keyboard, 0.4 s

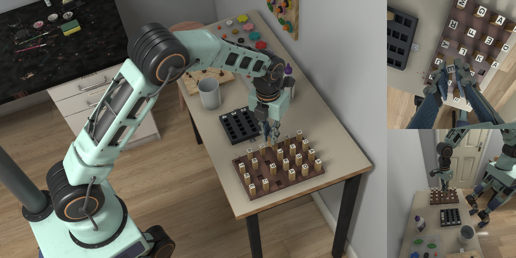R 54 1010 774, -1 100 -1, 82 0 -57, 13. Base. Camera 1126, -13 76 63, 99 17 0

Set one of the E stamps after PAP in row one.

> a9 f20 w105 q41 x6
